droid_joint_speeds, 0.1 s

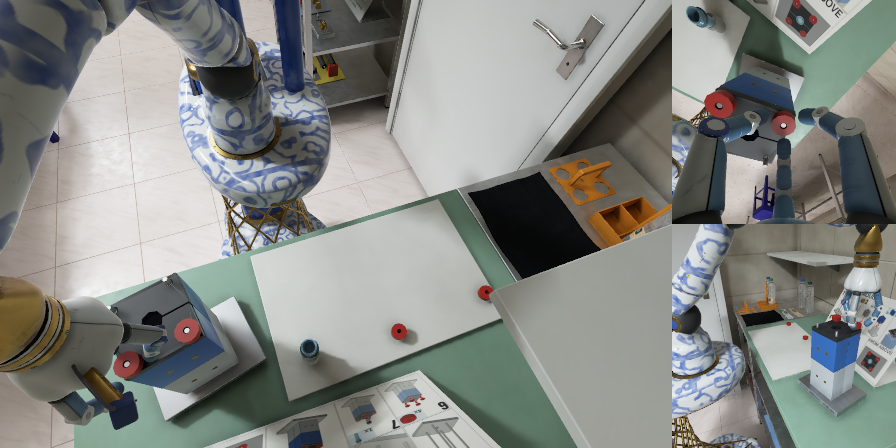R joints 19 29 -9 74 5 77 58, 530 -217 1085, 0 0 -100, 7 -100 0, 39, tips 0 -28 147, 24 14 146, -24 14 146. Torso joints 539. Base. Camera 671 -16 1535, -46 19 -87, 33 94 3

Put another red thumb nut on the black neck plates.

[0.01, 0.02, 0.00, -0.03, 0.00, 0.02, -0.01, 0.72, 0.000, 0.000, 0.000, 0.000, 0.000, 0.000, 0.000, 0.000, 0.000, 0.000, 0.000, 0.000, 0.00]
